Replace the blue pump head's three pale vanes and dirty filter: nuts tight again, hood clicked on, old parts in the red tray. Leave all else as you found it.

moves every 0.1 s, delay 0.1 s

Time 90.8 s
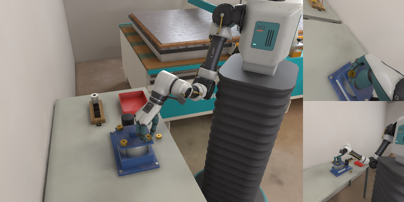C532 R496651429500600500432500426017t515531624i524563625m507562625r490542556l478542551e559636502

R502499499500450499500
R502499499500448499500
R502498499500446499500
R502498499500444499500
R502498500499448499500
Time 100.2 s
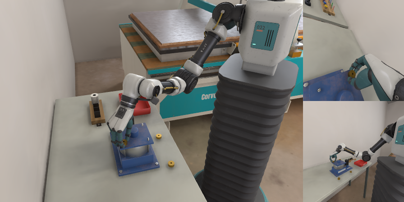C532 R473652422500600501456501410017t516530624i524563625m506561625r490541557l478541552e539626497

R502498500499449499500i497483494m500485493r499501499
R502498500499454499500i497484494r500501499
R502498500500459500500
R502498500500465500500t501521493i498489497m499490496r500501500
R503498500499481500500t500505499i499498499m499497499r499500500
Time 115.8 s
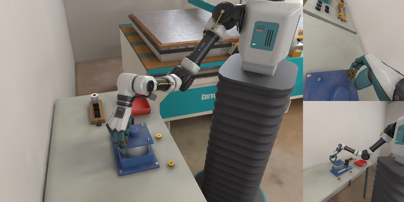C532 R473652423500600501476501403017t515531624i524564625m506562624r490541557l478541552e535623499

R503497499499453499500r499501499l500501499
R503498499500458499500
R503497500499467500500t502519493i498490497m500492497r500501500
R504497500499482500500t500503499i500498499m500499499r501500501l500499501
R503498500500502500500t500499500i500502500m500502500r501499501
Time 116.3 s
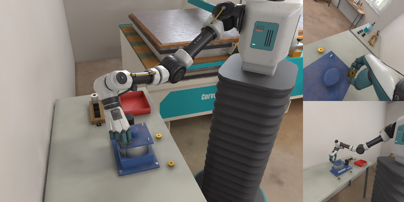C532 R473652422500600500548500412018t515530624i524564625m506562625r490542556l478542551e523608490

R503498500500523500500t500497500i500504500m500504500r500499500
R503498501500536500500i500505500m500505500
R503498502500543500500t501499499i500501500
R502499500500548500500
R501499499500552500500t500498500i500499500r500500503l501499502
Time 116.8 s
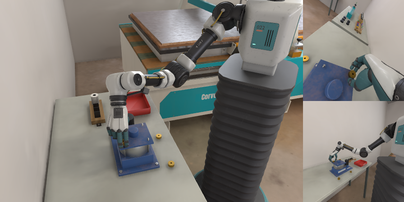C532 R474651423500600500496500400026t515526624i524568625m506567624r490541557l478541552e528618498

R501499499500554500500i500501501m500501501r500499504l501499504
R502499500501556501500t500499501r500499503l501499503
R502499501501556501500r500499505
R502498500501556501500m501500500l500500502
R501498500501556500500r500501503
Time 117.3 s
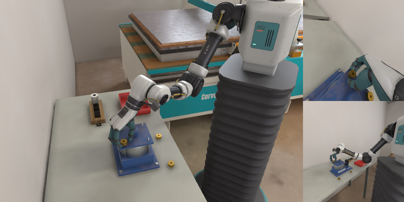C532 R474651422501600499413500451029t515525624i524568626m506568625r491540562l479540555e545627492

R501499500501556500500r500500502l500500502
R501499500501556501500r500500502l500500502
R502498500502552501500t500505500i499494500m500495500l500499503
R502497501502545500500
R502497501501540500500t500505500i500494500m500495500
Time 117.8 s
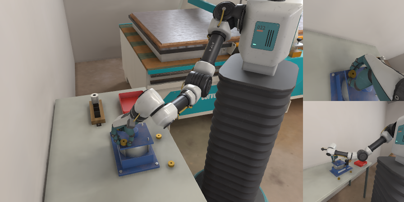C532 R474652422500600500412500547024t515527624i524565626m507566625r491540566l478539559e549617472

R502498501500529500500t500501500i500498500m500499500
R502498501500513500500t501513496i499493498m499493497r500500499l501501498
Rt503525491i498487495m499487494r500500497
Rt504532486i497483493m499483492l501500497
Rr500500497l500500497
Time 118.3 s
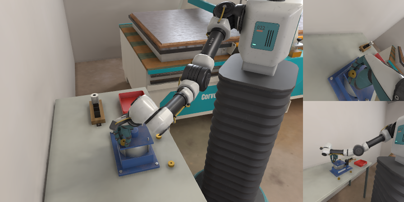C532 R473652422500600500432500574017t515531624i524562625m506564625r491540564l479540558e545604464

R502497501500490500500t504531487i497483494m499483493r500500497
R502497501500474500500l500500498
R502497501500464500500t503531487r499500497l501501498
R502497501500456500500
R502498501500449500500t501529488i496484494m499485493r500501497l500501498
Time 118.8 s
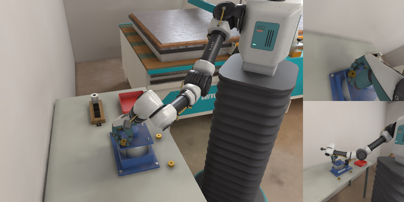C532 R474652422501600500409501542017t517531624i525562626m506563625r490540560l479540554e549614470

R502498501499445501500t501528488i496485494l500500498
R501498501499444501500t501527489m500486493r500501498l500500498
R501497501500443500500m500486494l500501498
R501497501500444500500t501529488i498484494m500485493r499501499
R501498500499444500500t500529488i498483494
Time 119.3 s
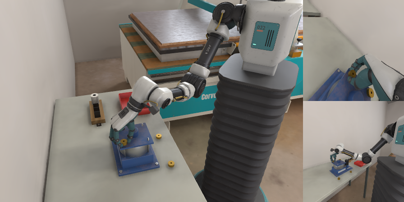C532 R474652422501600501417501445017t517531624i523562625m506563625r490541557l478541551e547627490

R501497500499443500500
R502497500499444500500i497484494r500502499
R501497500499447500500
R501497500499451499500t501528489i497485495m499485494
R501497500499456499500
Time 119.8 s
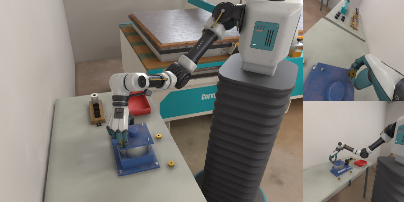C532 R474652423500600501511501401017t516531624i524561625m506563625r490543556l478542551e528616497

R501497500500460500500t501525490i498487495m499487494
R502497500500473500500t500512497i499494498m500494498
Rt500499500i500501500m501500500
R501497500500511500500t500498500i500503500m501503500
R501498501500529500500t500497500i500505500m500505500
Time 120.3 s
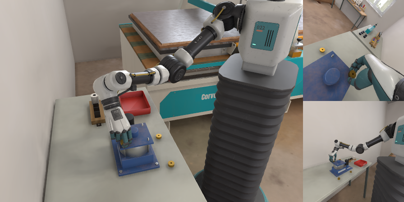C532 R473651422500600501547501412020t516528625i524562626m506564626r490543556l478542551e523606489

R502498501499540500500t500496500i499507500m500506500r500499502l500499501
R502498501499545500500t500497500m500504500r500498506l500498505
R502498500500549500500i500502500m500501500r500499504l500499504
R502499499500553500500r500497504l501498504
R502499499500555500500r500498504l501499504
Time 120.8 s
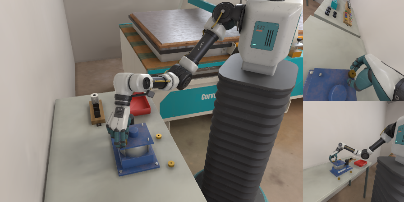C532 R473651423500600500469500405030t515524624i524569626m506570625r490542560l478540555e532622500

R502499499501556500500l501499504
R501498500501555500500t500501500
R501499500501556501500r500500502
R501499500501556501500
R502498499501556500500r500501501
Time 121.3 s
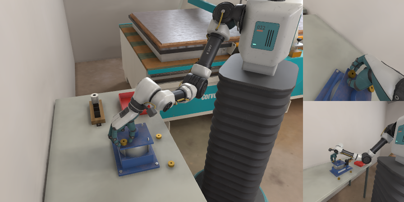C532 R474651423500600499402500478029t516525624i524569626m506569625r490539565l479539559e549627487

R502498500501556500500t499505500i500494500m500495500
R502498500501550500500
R502498500501542500500t500505500i500494500m500495500
R502498500501536500500t501500500i499499500m500499500
R502497501501523500500t502512497i498493498m500494497r500500499l500501499
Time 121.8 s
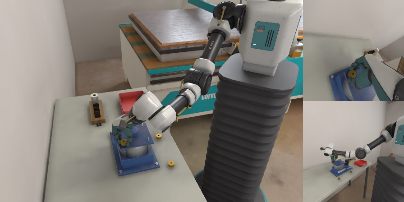C532 R473652422500600500427500568021t514529625i524564626m506566626r490540566l479539559e546607465

R502497501500506499500t503524491i498487495m499488494r500500497l500500498
R502498501500485499500t504533486i497483493m499484492l501500497
R502497502500469500500t504531486r500500497l501501497
R502497502500461501500t502524491i498487496m500488496r500500497
R501497501500454501500i498485496r500500497l500500498
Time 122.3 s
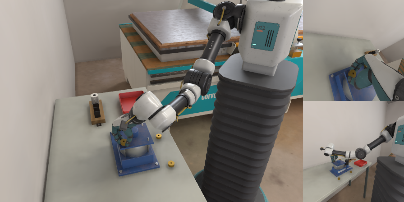C532 R474652422501600500413501550017t517532624i524564625m505563624r490540562l479540556e548612468

R501497501500447500500t500527489i498483495m500487495r500500497l500500498
R501497501500445500500t500531486i497482493m500485493l500500498
R501498500499444500500t500530487r500501497l500501498
R501497500499444500500i496483493l500501498
R501497500499444500500i496484494m500486494
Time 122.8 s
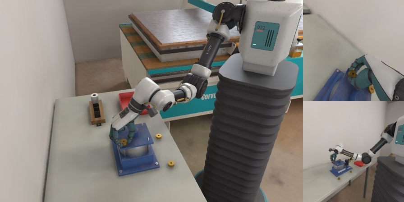C532 R474652422501600500410501455016t516532624i525562625m505563625r490541558l479540553e548627487

R501497500499443500500r499501499l500501499
R501497500499444500500
R501497500499446500500
R501497500500449500500t501529488r500502499
R501497499500453499500
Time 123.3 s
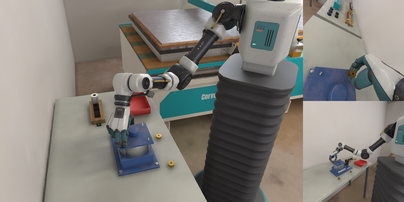C532 R474652423499600501491501400016t516531624i524563625m505563625r490542557l478542551e532621499

R501497499499457499500
R502497500499463499500t500521492i498489496m500491496
R502497500499480499500t500507498i500497499m500497499r500499500
R502497499500498500500t500499500i500501500m500501500
R502497500500519500500t500497500i500504500m500504500
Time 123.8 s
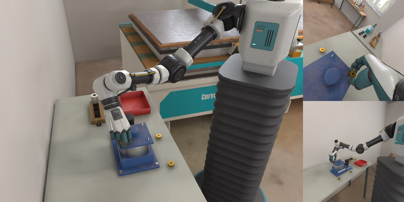C532 R473651422500600500548500412018t516530624i524563625m505563625r490543556l478542551e523606489

R502497500500534500500t500495500i499505500m500506500
R502498501500542500500t500496500i500505500m501504500r500499502l500498504
R502499500500547500500t500498500i500503500m501502500r500498506l500499503
R502499500500551500500i500501500r500499505l501499506
R502498500500554500500l501499504
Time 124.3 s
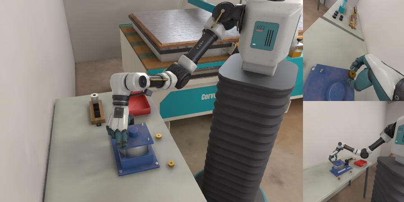C532 R474651423500600500480500402030t516524624i524569625m506568625r490540560l478540554e531620499

R502499500500555500500r500500502l501499504
R502499500500555500500r500500502l500500502
R501499500501556500500r500500502l500500502
R501499499501556501500r500500502
R501499499502556500500r500500502
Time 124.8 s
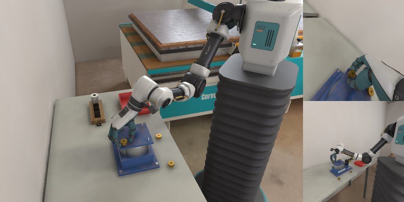C532 R474651423501600499406500466030t516524624i524569625m506568625r490541564l478539559e547627490

R502498500502556500500
R502498500501554500500t499505500i500495500m500496500r500500501
R502498500501548500500
R501498501501541500500t500505500i500495500m500496500
R502497501501531500500t500504500i500495500m500495500
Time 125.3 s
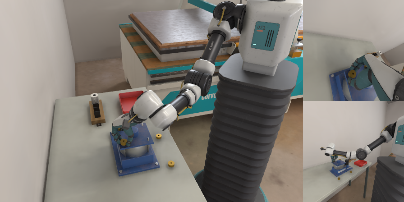C532 R473651422500600500422500563022t514528625i524565626m506565625r490541566l479539560e547609467

R502497501501516500500t501504499i500498499m500498499
Rt502517495i499492498m500493497r500500498l500500498
Rt504529489i498487495m500487494r500500497l501500497
Rt504530488i498485495m499486494
R502498501500493500500t503524491i498489496m499489495r500500497l501501497
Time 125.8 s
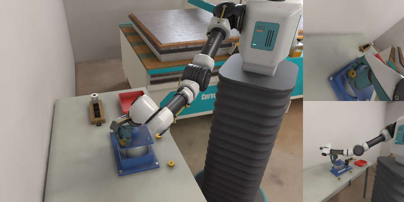C532 R474651422500600500432500573018t515530624i524563625m507564625r490540563l479539558e545604464

R502497501500478500500t502522492r500500497
R502497501499466500500t502523491l500500498
R501497501499458500500t501521492r500500497l500500498
R501497501500450500500t501524491i498487496m500489495l500500498
R501497501500446501500t501528489i498486495m500487494r500501497l500501498
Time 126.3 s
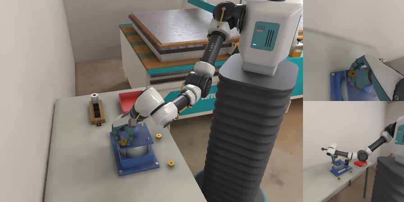C532 R474651422501600500404501528018t516530624i524563625m506563625r490540559l479540554e550617473

R501497501499444501500t502531487i497484494m500486494l500501498
R501497501499445500500l500501498
R501497500500444500500r499501499
R501497500500443500500t502530487l500501499
R501497500499443500500
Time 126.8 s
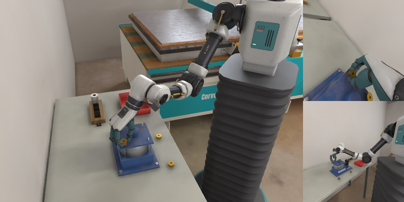C532 R474651423500600501427501431017t516531624i523563625m506564625r490542557l478541551e545627493

R501497500499445499500r500501499
R501497500499448499500
R501497499499450499500
R501497499499455499500
R501497499500459499500
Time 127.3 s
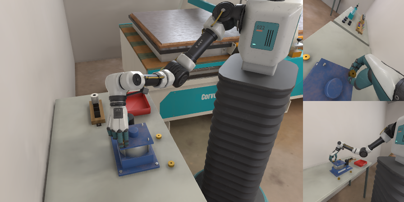C532 R473651423499600501516501401017t516531624i523563625m506563625r490543556l478542551e528617497

R502497499500469499500t500516495i499492498m500493497
Rt499500500i500499500m500499500
R502497500500507500500t500498500i500502500m500502500
R502497500500526500500t500497500i500504500m500505500
R502498501500538500500t500498500i500505500
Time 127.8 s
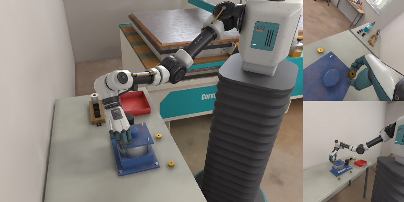C532 R473651422500600501540501408022t515527624i524564625m506565625r490543556l478542551e523608490

R503498501500545500500i500503500m500502500
R503498500499549500500t500498500r500499502l500499502
R502498499499552500500m500501500r500499504
R501499499500554500500t500499500i500501500r500497505l501498506
R501499499501555500500r500499506l501499503
